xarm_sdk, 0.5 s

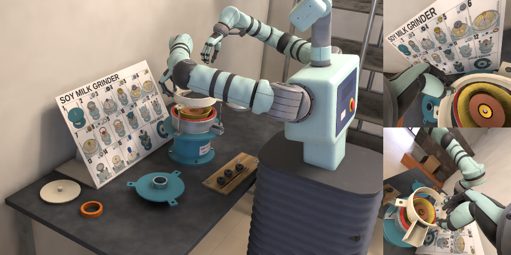R 517 -102 386, 4 17 -99, 17 97 17, 22, tips 13 22 104, 18 57 106, 3 56 105. L 582 58 281, -28 -25 -93, -73 -56 38, 0, tips 13 -32 104, 18 -44 104, 4 -44 106. Base. Camera -315 1410 978, 45 -76 -46, -85 -53 5
right.set_servo_cartesian([517.4, -101.8, 385.6, 170.1, 0.4, 169.9])
right.set_gripper_position(234)
right.move_thumb(12.5, 21.6, 104.4)
right.move_index(17.8, 56.6, 105.6)
right.move_middle(3.3, 56.3, 105.2)
left.set_servo_cartesian([582.3, 58.4, 280.7, 157.8, -1.4, -51.9])
left.set_gripper_position(0)
left.move_thumb(13.5, -32.2, 104.3)
left.move_index(18.2, -43.9, 104.2)
left.move_middle(3.9, -43.6, 105.6)
base.move(0.0, 0.0, 0.0)

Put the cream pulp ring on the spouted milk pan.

right.set_servo_cartesian([517.3, -101.9, 385.7, 170.2, 0.4, 169.9])
right.set_gripper_position(236)
right.move_thumb(13.1, 21.2, 104.3)
right.move_middle(3.3, 56.1, 105.1)
left.set_servo_cartesian([581.7, 58.5, 273.4, 157.6, -1.4, -51.9])
left.move_thumb(13.6, -46.4, 99.2)
left.move_index(17.2, -36.2, 100.7)
left.move_middle(3.3, -37.7, 102.6)
base.move(0.1, 0.2, 0.0)
